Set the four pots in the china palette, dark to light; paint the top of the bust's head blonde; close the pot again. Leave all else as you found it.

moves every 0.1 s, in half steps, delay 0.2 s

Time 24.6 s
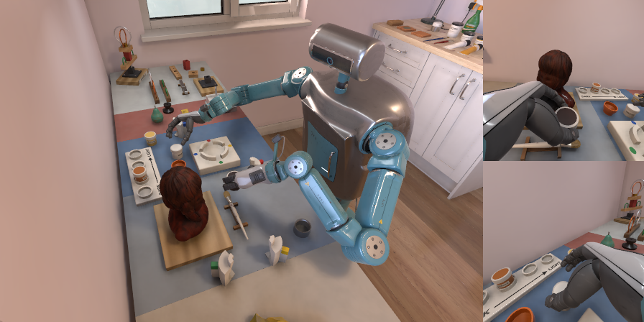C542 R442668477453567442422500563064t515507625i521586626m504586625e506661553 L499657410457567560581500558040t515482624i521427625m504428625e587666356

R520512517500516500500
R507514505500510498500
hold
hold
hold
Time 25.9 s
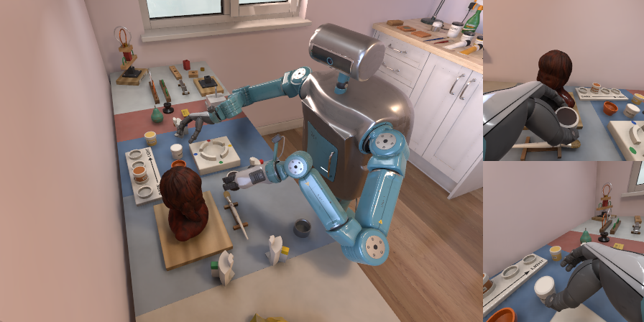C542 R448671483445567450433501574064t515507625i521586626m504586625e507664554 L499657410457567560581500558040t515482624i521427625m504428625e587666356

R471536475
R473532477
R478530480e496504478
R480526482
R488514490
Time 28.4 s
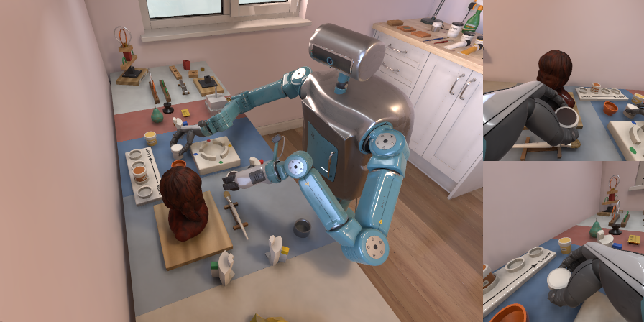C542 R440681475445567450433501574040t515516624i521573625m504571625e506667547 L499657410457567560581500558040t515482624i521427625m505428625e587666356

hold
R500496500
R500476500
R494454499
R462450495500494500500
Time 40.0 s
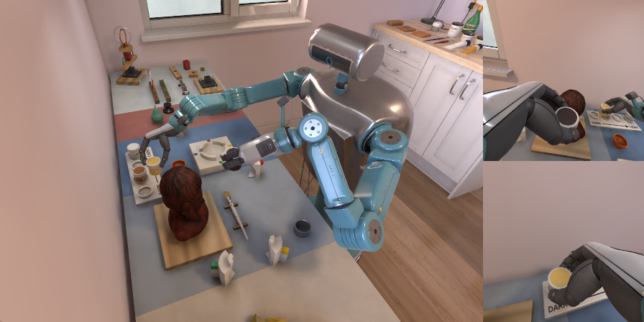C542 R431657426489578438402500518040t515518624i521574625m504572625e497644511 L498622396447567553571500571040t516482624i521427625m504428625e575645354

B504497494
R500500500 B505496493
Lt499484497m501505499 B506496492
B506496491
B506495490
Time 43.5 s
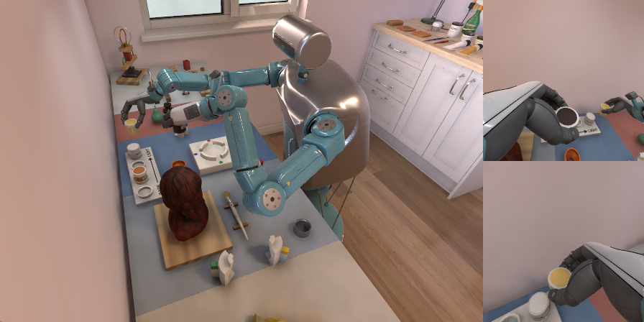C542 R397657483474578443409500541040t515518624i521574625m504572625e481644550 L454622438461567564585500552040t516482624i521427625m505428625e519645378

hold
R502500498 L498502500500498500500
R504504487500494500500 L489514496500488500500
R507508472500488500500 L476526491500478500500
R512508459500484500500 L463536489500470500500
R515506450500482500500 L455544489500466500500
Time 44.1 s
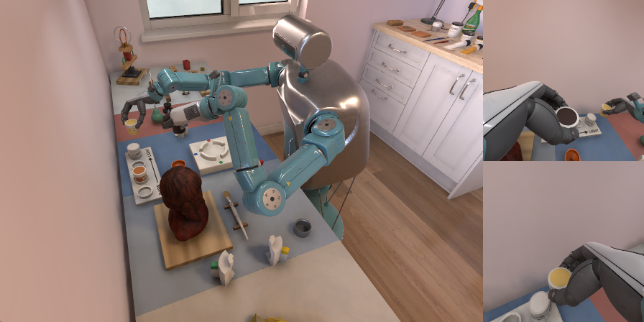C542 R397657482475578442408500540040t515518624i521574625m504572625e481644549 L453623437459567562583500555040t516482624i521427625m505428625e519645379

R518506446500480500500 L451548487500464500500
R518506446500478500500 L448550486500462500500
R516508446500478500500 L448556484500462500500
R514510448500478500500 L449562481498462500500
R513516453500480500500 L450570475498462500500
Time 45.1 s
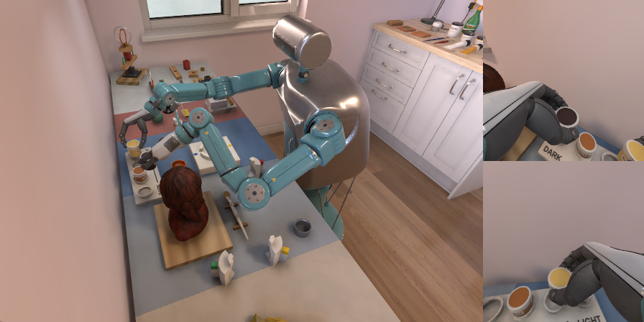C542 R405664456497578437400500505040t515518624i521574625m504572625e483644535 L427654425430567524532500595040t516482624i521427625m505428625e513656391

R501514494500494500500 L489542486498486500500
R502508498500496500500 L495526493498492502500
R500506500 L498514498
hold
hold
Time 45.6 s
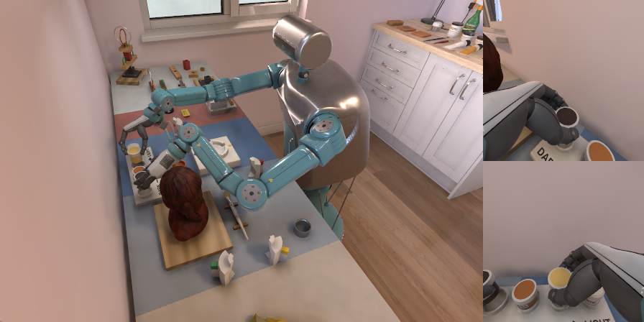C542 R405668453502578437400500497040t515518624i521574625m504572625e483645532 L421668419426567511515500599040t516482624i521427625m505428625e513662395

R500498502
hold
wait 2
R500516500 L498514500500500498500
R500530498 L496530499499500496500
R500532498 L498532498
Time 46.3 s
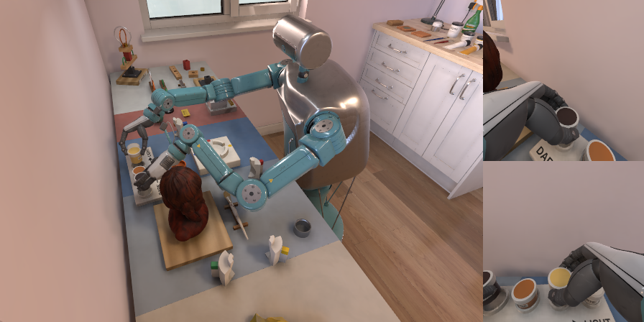C542 R405669454502578437400500497040t515518624i521574625m504572625e483645532 L421669419426567511514500599040t516482624i521427625m505428625e513662395

R500524500 L500524500498500498500
R500520500 L500520500
R500518500 L500518500
R500512498 L500512500
R500504500
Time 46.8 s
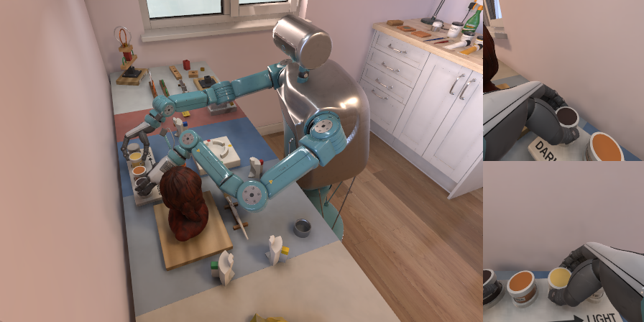C542 R405676454502578437400500497040t515518624i521574625m504572625e484649531 L421676419428568510515501599040t516482624i521427625m505428625e514664396

hold
Rt503517497m501495499
hold
hold
Rt500508499i499494499m500498499 L500500500t501492499i500505499m500503499
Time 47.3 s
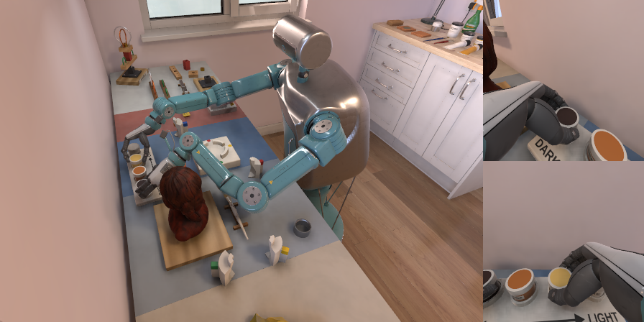C542 R405677453502578437400500497040t515518624i521574625m504572625e484649531 L421677419428568510514501599040t516482624i521427625m505428625e514665396

Rt499500500i500500501m499500500 Lt501500500i500501500m500501500
Rt499499500i500501500m500501500 Lt500501500i500499500m500499500
Rt499499500i500501500m500502500 Lt500501500i500498500m500498500
Rt500499500i500502500m500503500 Lt500501500i500498500m500497500
Rt500498500i500503500m500503500 Lt500502500i500497500m500497500
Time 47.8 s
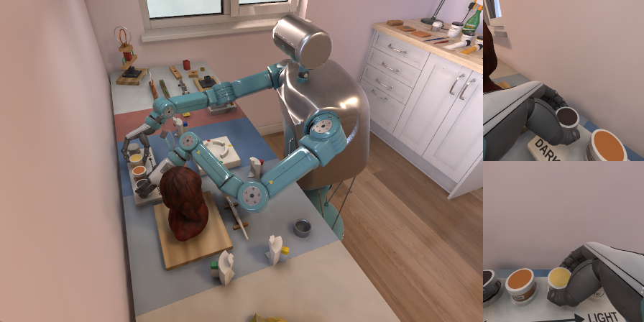C542 R405677453502578437400500497043t516516624i521576626m504573626e484649531 L421677419428568510514501599043t516484625i521426625m505428625e514665396

Rt500493500i500507500m500509500 Lt499506500i500493500m500491500
Rt499495500 Lt499505500
Rt499497500i500503500 Lt499503500
hold
hold
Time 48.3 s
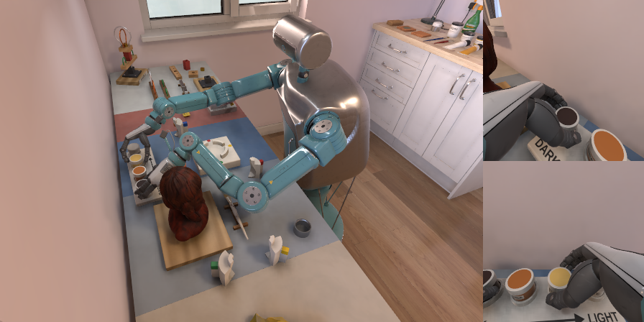C542 R405677453502578437400500497057t515510625i521583626m504582626e484649531 L421677419428568510514501599056t516489625i521418625m505418625e514665396

hold
Le498488492
Lm499500500e495472483
Le492462479
Rt500501500 Le492460481
Le495466485
Lt500499500
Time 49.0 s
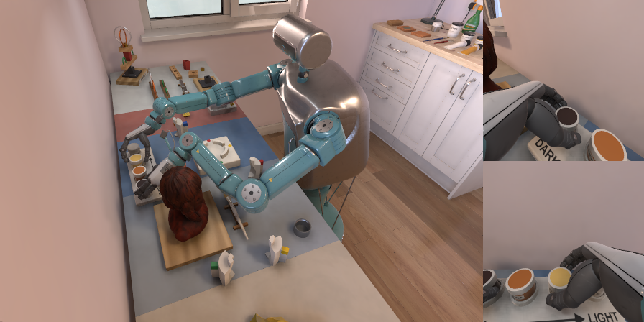C542 R405677453502578437400500497058t515510624i521583626m504583626e484649531 L421677419428568509514502599058t515490625i521418625m504417625e513660394

hold
hold
hold
R500484512 L520482496
R499468525 L538462495
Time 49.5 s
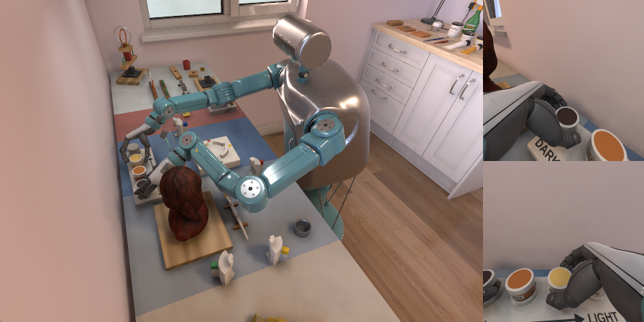C542 R405677453502578437400500497057t515511624i521583626m504583626e484649531 L421677419428568510514501599057t515489625i521418625m504417625e512656392

R501464524498506500500e490494534 L530452498497510495500e511474471
R503474516494512501500 L513450502492522489500e505464475
R505482505493520504500 L496450509487530488500e499462484
R509484496491526506500 L485450519487532486500
R515486491489528506500 L478456525487534486500
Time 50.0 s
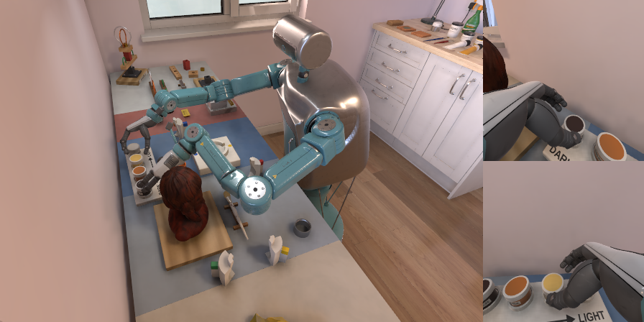C542 R405671458497576435400499504057t515511624i521582626m504583626e483649538 L426667419432572514525505597057t515489625i521418625m504417625e514651386

R517490493489528504500 L476464531487534486500
R520492496489528504500 L474472536487532486500
R520492500489528506500 L473478540487532484500
R522494506489528504500 L474484542485532485500
R522496508489528504500 L474488544485534487500
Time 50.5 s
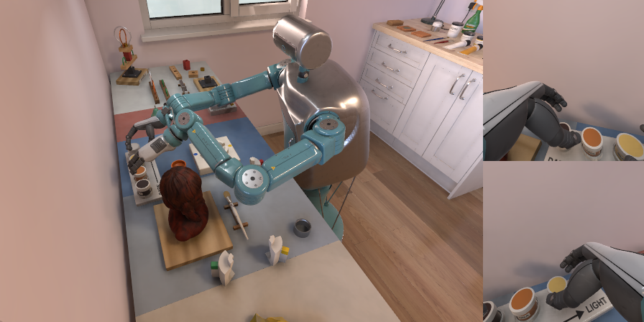C542 R409667456475569432405496530057t515511624i521582626m504583626e485655540 L421657427449583523554511583057t515489625i521418625m504417625e511642388

R520498510489528504500 L474494544485534487500
R520502510491528504500e509520494 L476500543487532486500e480474532
R521504512491528506500e509518492 L476504542487532486500
R521504512491528506500e512518489 L475506540485532487500
R521502512489528504500e513520485 L473510540485532485500
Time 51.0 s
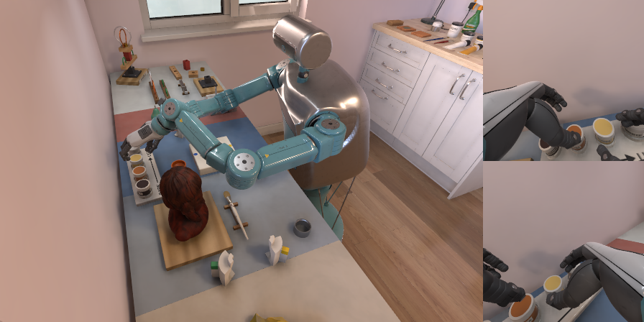C542 R414666459454560434416496554057t515511624i521582626m504583626e487662539 L415656439468592524578511561057t515489625i521418625m504417625e505636397

R521504514489528504500e513518483 L473514538485530485500
R521506512491528504500e511516484 L474518534485530485500
R520504510493524504500 L475520529485530487500
R518502507495520503500 L478522523487526488500
R513500504496516503500 L485522515490520490500
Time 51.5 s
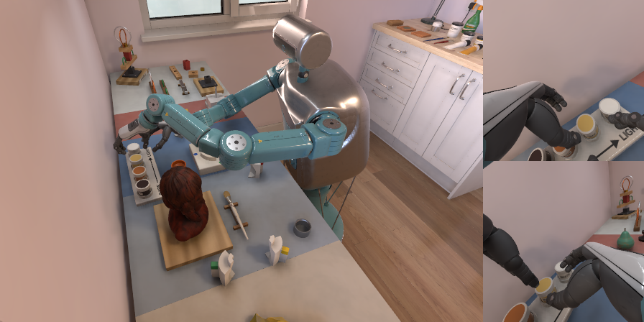C542 R419667463436552443433499574057t515511624i521582626m504583626e491667536 L408660449489598517594505534057t515489625i521418625m504417625e499630411

R511500502496510503500 L491516508493514493500
R506500501498506500500e498494498 L495512503495508497500
R502500500500504500500e494490499 L498506500498504498500
hold
L500500498
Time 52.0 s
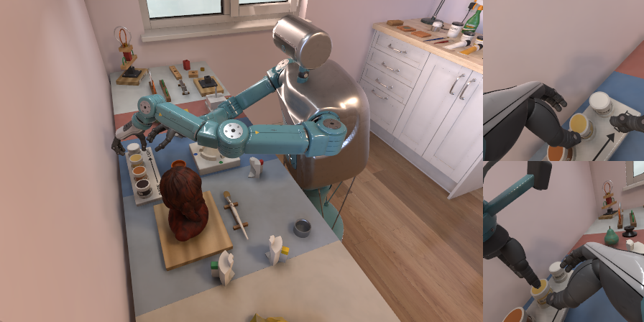C542 R421666464429548449442500581057t515511624i521582626m504583626e492668532 L405664452498599511598500520057t515489625i521418625m504417625e497629423

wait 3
Rt500499500i500502500m500499499
Rt500494501i499507501m500488496
Rt500486500i497515500m501470480
Rt500481499i495519498m501465462
Rt500483498i495515497m501475459
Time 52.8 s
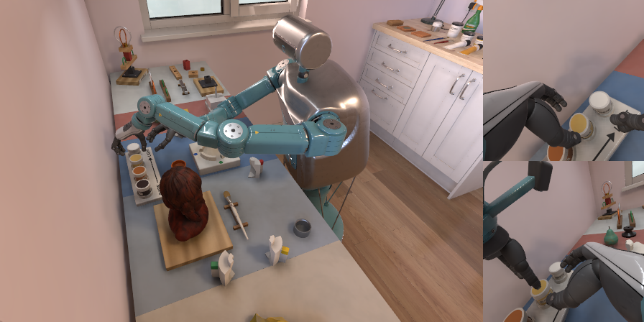C542 R421666464429549450442500582058t515509625i521585626m504580624e492668532 L406664452498599510598500520057t515489625i521418625m504417625e497629423

Ri497508498m501490474
hold
Rm501499494
Rm500500495
Lt500501500i500498500
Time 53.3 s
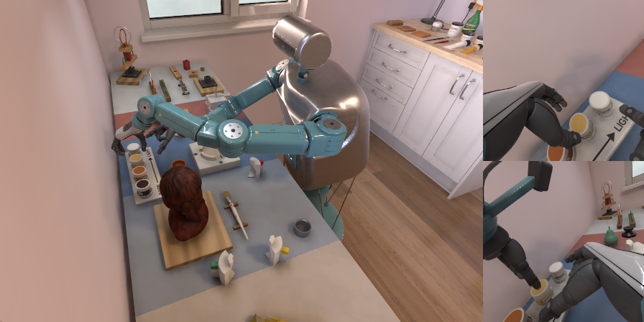C542 R421667464429549450442500582071t515488623i515606624m506544579e492668532 L406664452498599510598500520057t515489625i521418625m504417625e497629423

Lt500505500i500493501m501496500
Lt500514500i501488501m501489501
Lt500519499i502482499m502482500
Lt500518498i502484498m502482499
Lm502487499
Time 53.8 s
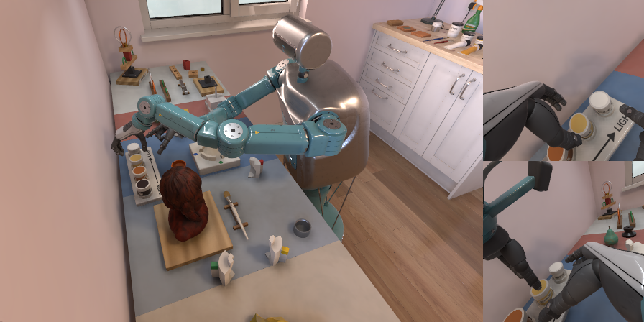C542 R421667464429549450442500582072t515488623i515605624m506544574e492668532 L406664452498599510598500520068t515495625i522410626m504412626e497629423

hold
Lm500498500
hold
R498506498t500505501i500495501 Lt500490502i500505501m500506500
R491514494t500511502i500489502 Lt500484502i500511501m500511500
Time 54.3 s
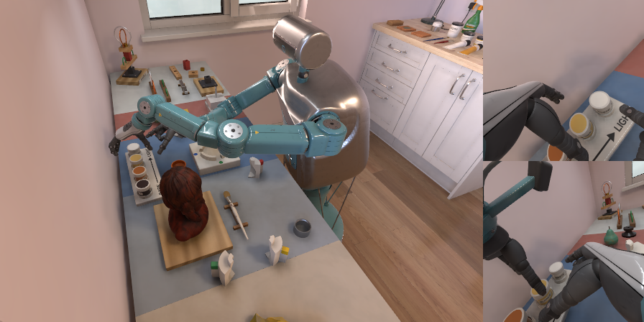C542 R421667464429549450442500582072t515488623i515605624m506544574e492668532 L406664452498599510598500520096t515513623i524394624m507394625e497629423

R484522489t500512501i500488501e495486497 Lt500485501i500512501m500512500
R481526487t500513500i500487500e489478498 Lt500489500i500511500m500512500
R480522490t500510500i500489500e491480496 Lt500491500i500511500m500512500
R482520489t500511500i500489500e494486491 Lt500495500i500510500m500511500
R486514489t500505500i500495500e496486491 Lt500495500i500504500m500505500
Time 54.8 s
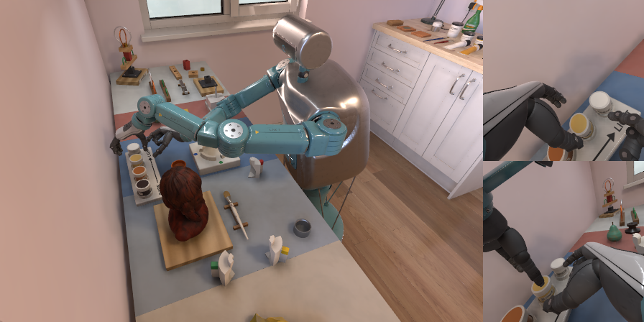C542 R418672462428549450442500582048t515503625i515589625m506544574e491665532 L406664452498599510598500520071t515495625i524410626m506409625e497629423

R488512490t500504500i500496500e496488493 Lt500500499i500499500m500501500
R488510492t500503500e496488493 Lt500491499i500503499m500504499
R489510494e496488493 Lt500499500i500502500m500502500
R490508492t501507499i501491499m500500499e496486493 Lt500490500i500505500m500506500
R490508492t500501500i500499500m501500500e496486491 Lt500503500i501500500m500499500
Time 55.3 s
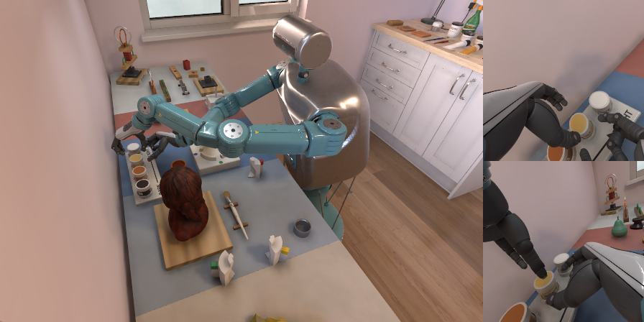C542 R414675459428549450442500582036t515512625i515581625m506544574e490662529 L405664452498599510598500520054t515487624i523417625m506418625e497629423

R488510492i500502500e498488490 Li500499500
R488508492m500500501e500488490 Lm500497500
R488508492e500488488
R488508492e500488488
R490510492e500488488 L498508502
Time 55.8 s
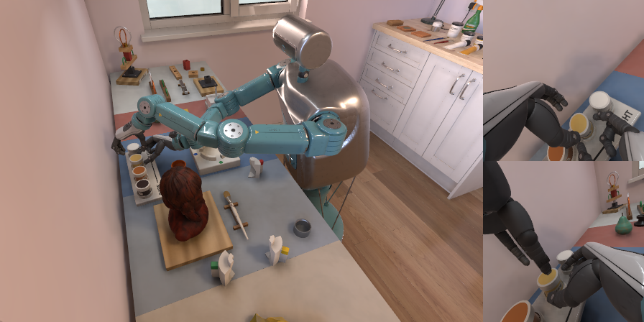C542 R411677457428548450442500582033t515513625i515580625m506544574e489658526 L406664451498599510598500520056t515488624i524418625m506418625e497629423

R490508492e500488488 L498522502
R489508494e501492485 L498532502
R488508492 L496536503
R490508492 L497534505
R488508492 L499534504
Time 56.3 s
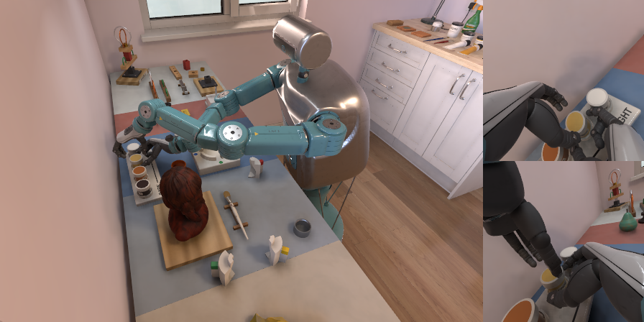C542 R408680455429549450442500582034t515513625i515580625m506544575e489655523 L405669452498599510598500520056t515489624i524418625m506418625e497631423

R491506494 L499526504
hold
hold
Rt500504500i499497500 L500500500t500496500i500503500m500503500
Rt500506500i499495500 Lt500494500i500505500m500505500
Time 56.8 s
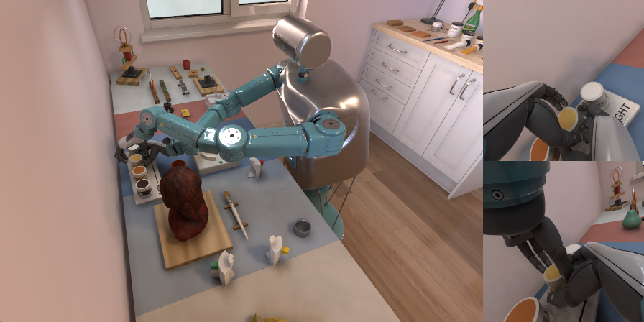C542 R406681454429549450442500582034t515513625i515580625m506544575e491655519 L405675453498599510598500520056t515489624i524418625m506418625e497634424

Ri500495500
Rt500505500i500495500 Lt500496500i500505500m500505500
Rt500504500i500495500 Lt500501500i500505500m500505500
Rt500500499i500495500 Li500505500m500505500
Rt500501500i500499500 Li500505500m500501500
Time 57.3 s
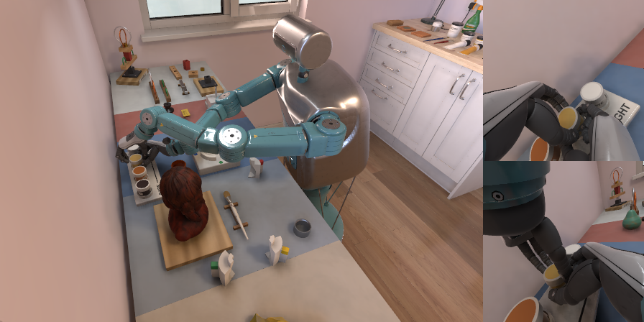C542 R406681454429549450442500582025t515519625i515574625m506544575e491655519 L405675453498599510598500520045t515484624i524424625m506424625e497634424

Rt501515497i502486497m500500498 Lt500493499i500503499m500502499
Rt503530492i504474492m500500497 Lt501477496i499509498m500509497
Rt504538486i505465486m500500497 Lt503464490i498515496m500515495
Rt504536487m500500497 Lt503463489i498518496m499516495
Rt504537487i504464486m500500497 Lt503463488i498519495m499518494
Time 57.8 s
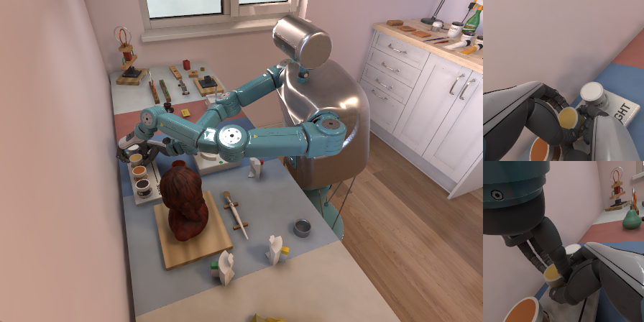C542 R406682454429549450442500582021t515521624i516571625m506544572e491655519 L405675453498599510598500520041t515483624i524427625m506427625e497634424

Ri503464485m500500497
Rm500500497 Lt503466490i498518496m500516495
Lt502473494i499514497m500512497
Rm500500497 L500500498t503466489i498517495m500516495
L500496498t504457483i497522493m500520492
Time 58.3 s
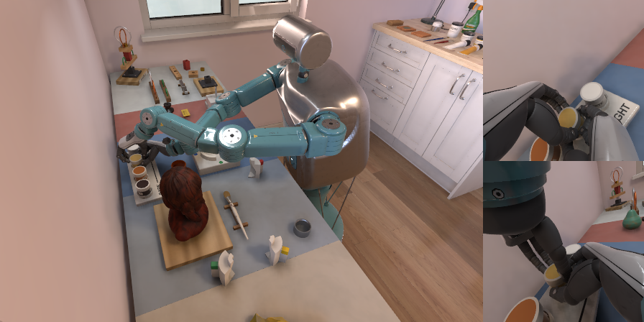C542 R406681454429549450442500582021t515522624i515571625m506544568e491655519 L405675453498599510598500519039t515482624i524428625m506428625e497634424

Ri506465486m500500497 L500488500
L500480500t503464488i498518495m499516494
L500474500t504463488i498519495m499518494
Rt503537486m500501498 L498466500t505458485i497521494m499520493
L502464500t504464488i497518495m500517494
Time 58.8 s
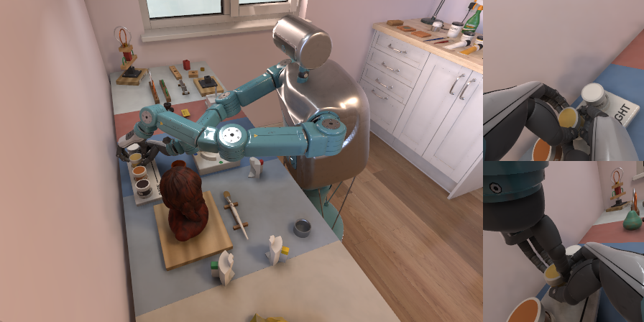C542 R406681454429548450442499582021t516522624i514571625m506544564e490655519 L405673453498599510598500520039t515482624i524428625m506428625e497634424

L509454494t504467490i498517496m500516495
L519446482
L537446460i498517495
L555452436e522492396
L561460419500498500500t503465489i497519495m500517494e531494390
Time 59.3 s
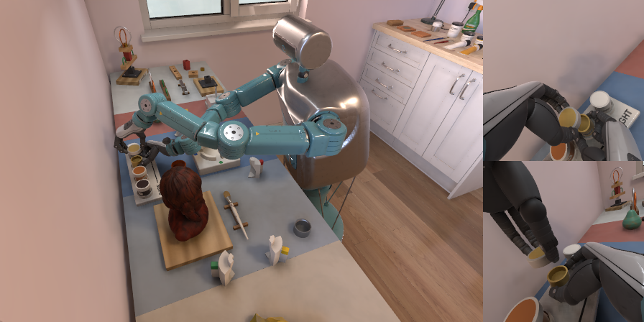C542 R406681454429548450442500582021t516522624i514571625m506545562e491655519 L408661450498599510598500520039t516482624i524427626m506428625e497629421

L563468416500496498500t503460486i497521494m500519493
L573478426500494498500t504456483i497523493m499521492
L582486439500494498500t504455481i497524492m499522491
L575490455502494498500
L557492468502494498500
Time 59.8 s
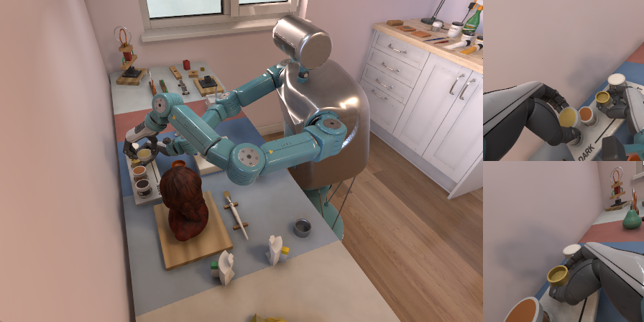C542 R406681454429549450442500582021t516522624i514571625m506545562e491655519 L426652430497599510597501523039t516481624i523427625m506428625e506628394

L531498484
L511500494t503458484i498523493m500521492
Lt502464489i498520495m500517494
Lt502468490i498518495m500516494
Rt501528491i505472491 Lt502470491i498516496m500514495
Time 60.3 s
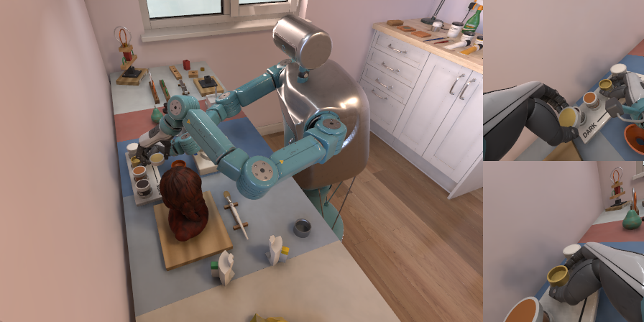C542 R406681454429549450442500582021t516522624i514571625m506545562e491655519 L436650424497599510597500526039t516481624i524427625m506428625e514630383

Rt500510498i502490498 Lt501474493i499514497m500512496
Rt500499500i500501500 Lt501477495i499512497m500511497
Ri499501500 Lt501480496i499511498m500510497
Rt500499500i499502500 Lt501481496i498510498m500509497
Rt501499500i500502500 Lt501482496m500508497
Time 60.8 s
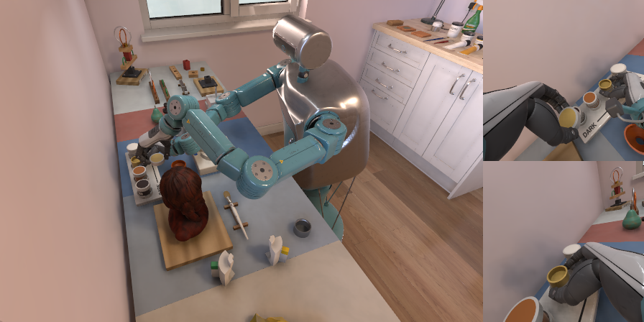C542 R406681454429549450442500582024t515520624i515573625m506545562e491655519 L436650424497599510597500526040t515482624i524428625m506428625e514630383

Rt500494500i500505500m500500502 Lt501482497i499509498m500507498
Rt500492500i501507500m500499506 Lt501483497
Rt500495500i501504500m500498507 Li499508498
Rt500499500m500499507 Lt501484497
R500496500m500500506
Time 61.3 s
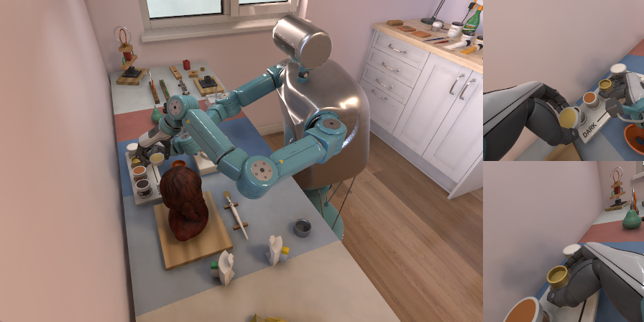C542 R406681454429549450442500582033t516513624i515579625m506544566e491655519 L436650424497599510597500526040t515483624i524428625m506427625e514630383

R505472503
R507446505e480468520
R505430505504496499500t499501500m500500501e476454525
R505424505508492498500m500500501e478454525 Li499508499
R505426503512490500500e482450522
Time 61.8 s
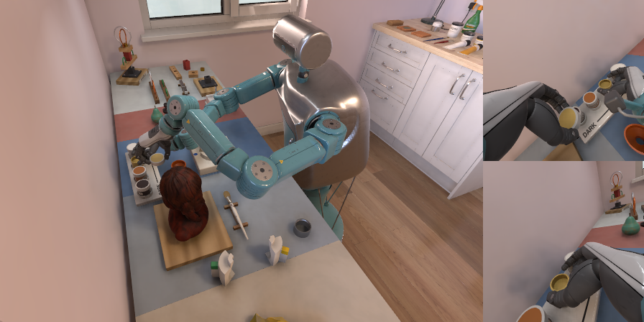C542 R407674454429549449442499581033t516513624i515580625m506543573e488652521 L436650424497599510597500526040t515483624i524427625m506427625e514630383

R502438502512490500500e485450517
R500464502508494498500
hold
R498500500
hold
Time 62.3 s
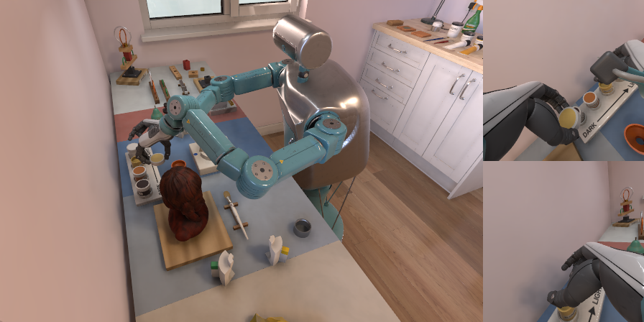C542 R408659455433554449436493577032t515514624i515580625m506543574e484640526 L436650424497599510597500526040t515483624i524427626m506427625e514630383

hold
Rt500497500i501504501m500500504
Rt500489501i503512502m499504522
Rt500480500i505517501m499525542
Rt500478499i506520498m500549544
Rt500484498i506514497m501557527
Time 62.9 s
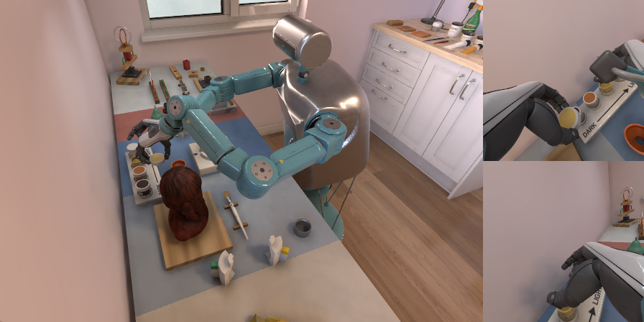C542 R407659455433554449436493577038t515511625i516585627m506543582e484640526 L436650424497599510597500526040t515483624i524427626m506427625e514630383

Rm501537508
Rm501519500
hold
hold
hold
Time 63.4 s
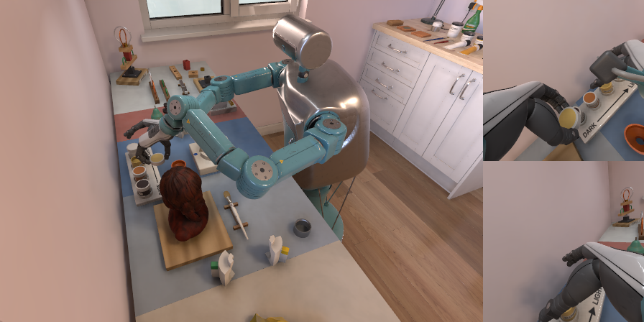C542 R407659455433554449436493577096t515488623i523603625m506603625e484640526 L436650424497599510597500526040t515483624i524427626m506427625e514630383

hold
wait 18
R508472511506494501500t500505501i501500500m500499500 L496482499
R517444523514488499500t500511501i500494500m500493500 L489462498
R525422532520484496500t500516501i500490500m500488500e484452552 L487444498
R527412533522484496500t500514500i500490499m500488500e488442551 L485436495
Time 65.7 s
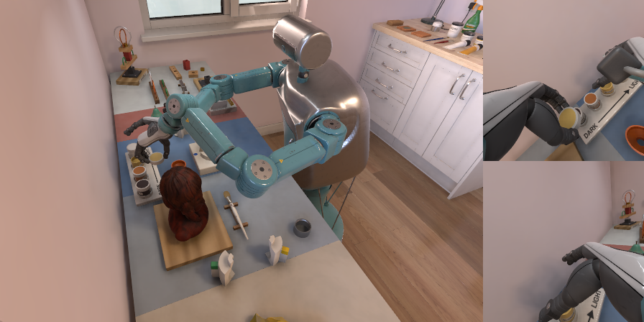C542 R409655456434555449434490575096t515491624i524602626m506605625e483639528 L435648424497599510597500526040t515483624i524427626m506427625e513629383

R527408535522484498500t500512500i500490499m500488500e492440551 L482430493
R528408537520484496500t500513500i500488500m500488500e495442548 L480430494
R526410538520484496500t500514500i500487500m500488500e500444543 L481432496
R525412536518486497500t500513500i500487500m500488500e505444536 L481438496
R522426530514488497500t500510500i500488500m500488500 L485450497
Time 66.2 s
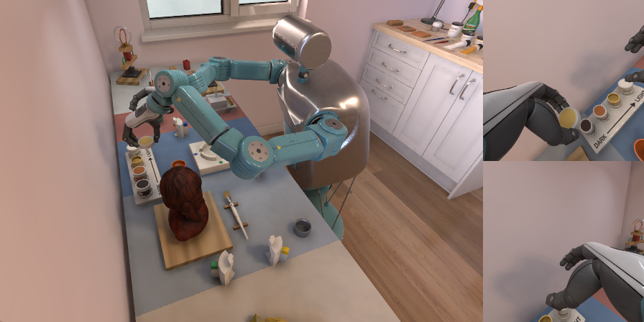C542 R416632466444567451423480561057t515512624i524584625m506586625e480625542 L430630423498599510597499526040t515483624i524427626m506427625e510619390

R514446522510492498500t500508500i500489500m500488500 L489466498
R506472511506496499500t500502500i500495500m500493500 L494482499
Rt500502500i500496500m500495500
Ri500499500m500499500
Rt501508498i500496499m500496498
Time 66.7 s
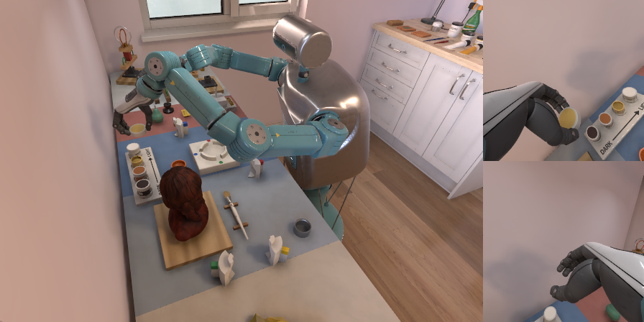C542 R421617472449572454418475552029t515525624i524568625m506570625e482614548 L427620422498599510597500526040t515483624i524427626m506427625e508611396

Rt501500500i501500500m500499500
Rt501506498i500497499m500496499
Rt500499500i500501500m500500501 B499502501
Rt500508498i499496499m500497499 Lt502485498m500507498 B497509504
Rt501514497i499493499m500494498 B494519508
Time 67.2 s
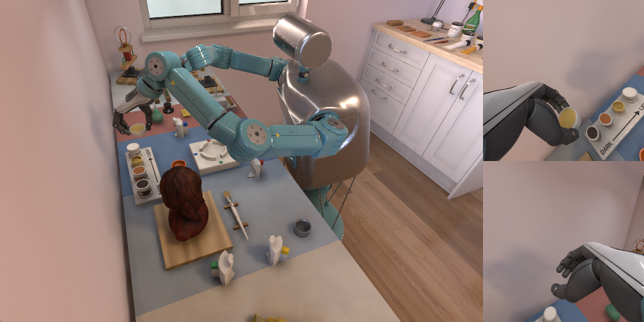C542 R421617472449572454418475552021t516530623i524565625m506566625e482614548 L427620422497599510597500526040t515483624i524427626m506427625e508611396

Rt501517495i499492498m500492497 B491529511
Rt499492502i501504501m500503501 B488538515
Ri501507502 B485545518
B483551521
Rm500502501 B481556523
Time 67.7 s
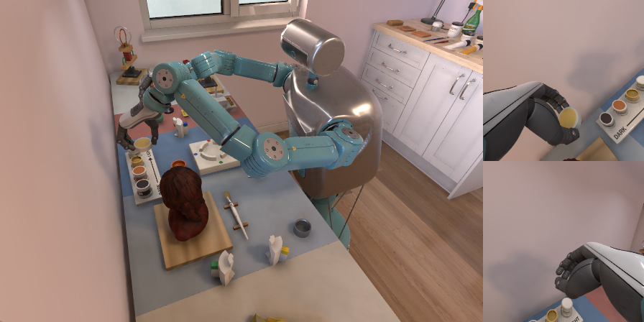C542 R429617451451572452416475549010t516537622i524562624m506562624e485614533 L437620401497599510595500530041t516483624i524427626m506427625e517611382

B480559524
B479561525
B479561525
B480560525
B481558524
